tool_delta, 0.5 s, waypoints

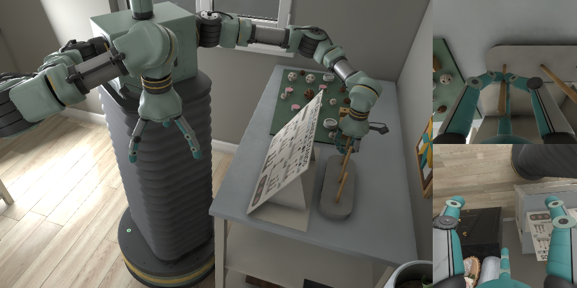R -120 486 578, 0 100 0, 82 0 58, 142, tips 0 -82 147, 71 41 147, -71 41 147. L 455 761 861, 0 100 0, 16 0 -99, 3, tips 0 8 146, 9 -5 146, -9 -5 146. Base. Camera 857, 0 65 76, 100 0 0

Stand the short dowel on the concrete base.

R500500500 L499502513500500500504t500485491i477510485m522510486 B500500500
